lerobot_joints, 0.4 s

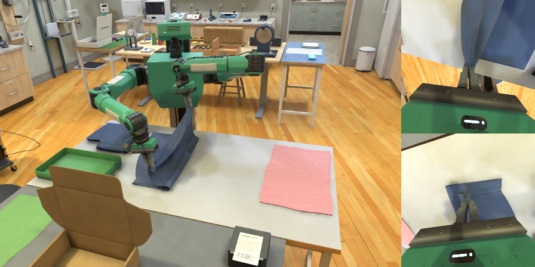R joints 92 15 -90 58 -82 81 -123, 764 -58 100, 5 20 -98, -26 -94 -20, 6. L joints 113 27 -89 129 112 -98 86, 369 90 211, 6 20 -98, -26 -94 -21, 4. Torso joints 529. Base. Camera 1886 220 854, -88 -4 -47, -3 100 -3
{"right_j1.pos": 91.7, "right_j2.pos": 15.2, "right_j3.pos": -90.4, "right_j4.pos": 57.6, "right_j5.pos": -82.4, "right_j6.pos": 80.8, "right_j7.pos": -122.8, "right_grip.pos": 6, "left_j1.pos": 113.4, "left_j2.pos": 26.9, "left_j3.pos": -89.0, "left_j4.pos": 128.8, "left_j5.pos": 112.3, "left_j6.pos": -98.1, "left_j7.pos": 85.8, "left_grip.pos": 4, "t1.pos": 528.8, "forward.pos": 0.0, "left.pos": 0.0, "turn_left.pos": 0.0}

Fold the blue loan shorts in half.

{"right_j1.pos": 89.8, "right_j2.pos": 18.9, "right_j3.pos": -88.3, "right_j4.pos": 61.4, "right_j5.pos": -81.6, "right_j6.pos": 76.6, "right_j7.pos": -123.3, "right_grip.pos": 7, "left_j1.pos": 114.2, "left_j2.pos": 16.0, "left_j3.pos": -91.4, "left_j4.pos": 125.4, "left_j5.pos": 112.5, "left_j6.pos": -99.5, "left_j7.pos": 91.9, "left_grip.pos": 0, "t1.pos": 528.8, "forward.pos": 0.0, "left.pos": 0.0, "turn_left.pos": 0.0}
